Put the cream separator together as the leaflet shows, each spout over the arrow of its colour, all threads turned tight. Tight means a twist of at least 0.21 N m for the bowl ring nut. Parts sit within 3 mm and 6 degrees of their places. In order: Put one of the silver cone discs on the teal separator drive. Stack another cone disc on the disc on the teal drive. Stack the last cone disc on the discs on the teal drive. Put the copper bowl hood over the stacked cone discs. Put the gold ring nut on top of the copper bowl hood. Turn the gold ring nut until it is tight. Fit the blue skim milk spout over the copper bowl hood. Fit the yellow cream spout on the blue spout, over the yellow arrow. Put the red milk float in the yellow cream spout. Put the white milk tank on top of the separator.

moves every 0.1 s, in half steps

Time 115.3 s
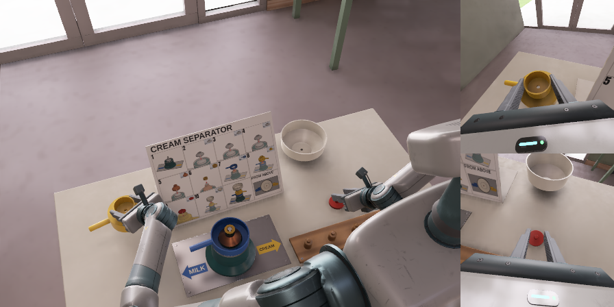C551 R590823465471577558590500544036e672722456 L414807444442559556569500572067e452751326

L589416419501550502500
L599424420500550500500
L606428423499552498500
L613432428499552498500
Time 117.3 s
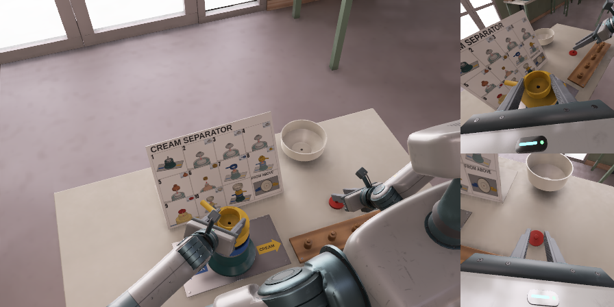C551 R590822465471577558590500544036e672722456 L500785420532559574592500460067e433724302

hold
L502502499
hold
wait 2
L502498496
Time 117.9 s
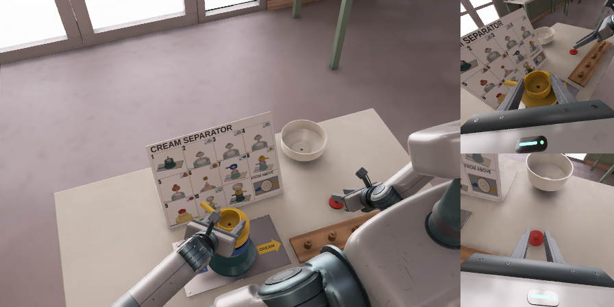C551 R590823465471577558590500544036e672722456 L500787420532559574592500460067e433725302

L502502496
L502506496
L502510499
L502510499
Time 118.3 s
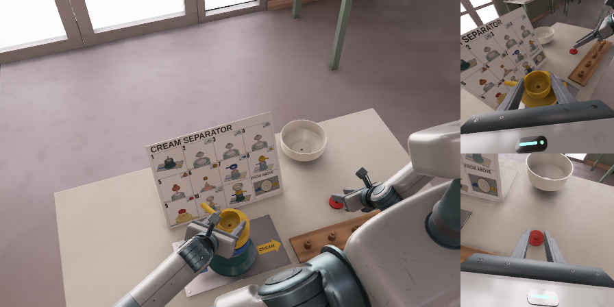C551 R590822465471577558590500544036e672722456 L501788420532559574592500460067e434726302

L502512499
L501512497
L501510497
hold
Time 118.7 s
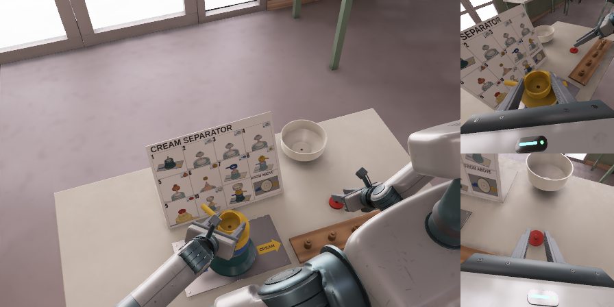C551 R590822465471577558590500544036e672722456 L500790420532559574592500460067e434727302

hold
L502500496497500499515
hold
hold
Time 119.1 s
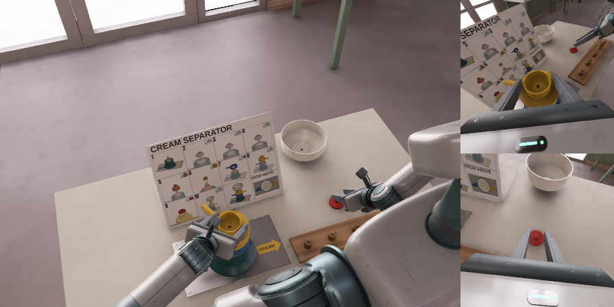C551 R590822465471577558590500544036e672722456 L501790420533560573592500460082e434727302

L502498499
hold
hold
L502470499
L502446499500498500500
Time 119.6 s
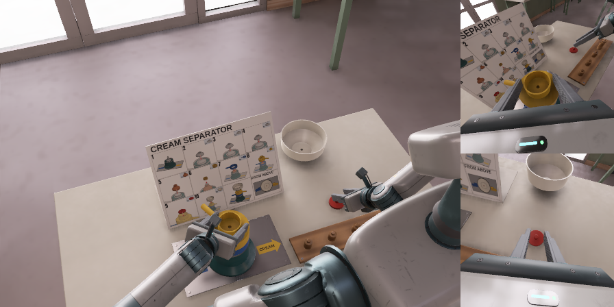C551 R590822465471577558590500544036e672722456 L501789420533560573592499460082e434726302

L497448499495486503500
L496468498489472504500
L494484497484462505500
L492492498482456506500
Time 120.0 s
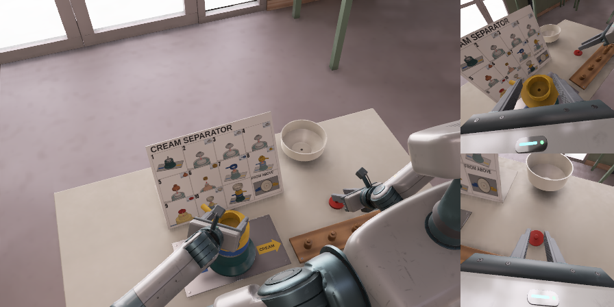C551 R590822465471577558590500544036e672722456 L500783420522564573596499471082e434727303

L490494499482456506500
L491494496481456504500
L491494496480456502500
L492494495479456501500
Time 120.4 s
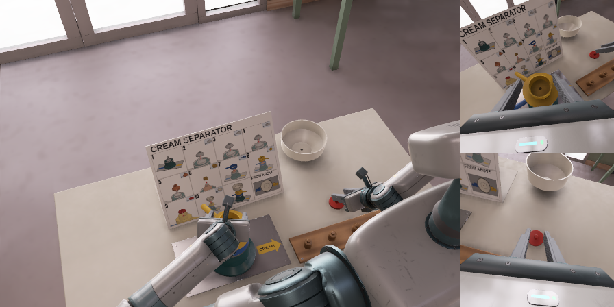C551 R590822465471577558590500544036e672722456 L498782420503572569600499497082e439736311

L491494493481456500500
L493494492480456498500e542550571
L493494492480456498500
L495494491480456498510
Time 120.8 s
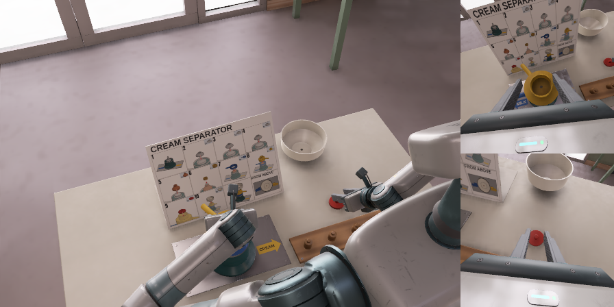C551 R590823465471577558590500544036e672722456 L497781419487580559598499522082e445744322

L495494491481456495500
L497494490483456494500
L498494492482456492500
L499494491483456491500
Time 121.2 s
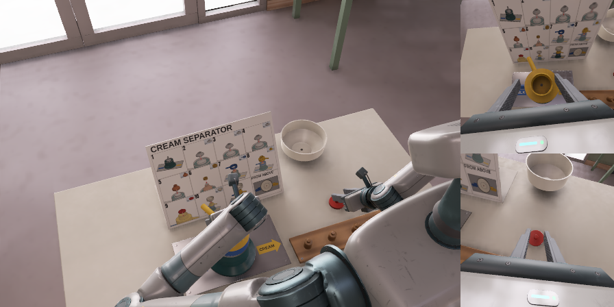C551 R590823465471577558590500544036e672722456 L496781418477586546589499546092e452749333

L499492491483456491500e531510565
L499494491484456489500e515490565
L500494493484456489500e488458570
L500494493486456488500e473438569
